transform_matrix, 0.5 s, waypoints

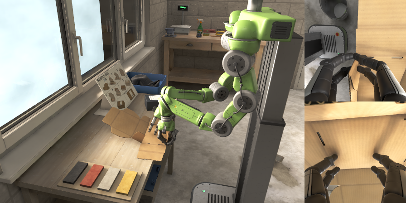R 489 -40 24, 33 1 -94, -1 100 1, 85, tips 19 -50 147, 18 51 147, -18 50 147, -18 -50 147. L 384 96 22, -4 -4 -100, 100 1 -4, 0, tips 19 1 140, 18 -10 141, -18 -7 141, -18 11 143. Base. Camera 190 1238 822, 22 -88 -43, -97 -24 0
right matrix: -0.944 -0.008 0.330 0.489 -0.004 1.000 0.013 -0.040 -0.331 0.011 -0.944 0.024; gripper: 0.085; thumb: 0.019 -0.050 0.147; index: 0.018 0.051 0.147; middle: -0.018 0.050 0.147; ring: -0.018 -0.050 0.147
left matrix: -0.011 0.999 -0.041 0.384 0.999 0.009 -0.039 0.096 -0.038 -0.042 -0.998 0.022; gripper: 0.000; thumb: 0.019 0.001 0.140; index: 0.018 -0.010 0.141; middle: -0.018 -0.007 0.141; ring: -0.018 0.011 0.143
base: 0.000 0.000 0.000

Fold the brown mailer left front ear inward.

right matrix: -0.946 -0.001 0.324 0.486 -0.001 1.000 0.001 -0.043 -0.324 0.001 -0.946 0.010; gripper: 0.071; thumb: 0.018 -0.050 0.147; index: 0.018 0.044 0.148
left matrix: -0.007 0.999 -0.048 0.384 0.999 0.005 -0.038 0.095 -0.038 -0.048 -0.998 0.020; thumb: 0.019 -0.011 0.132; index: 0.018 0.009 0.130; middle: -0.018 0.012 0.130; ring: -0.018 -0.011 0.130
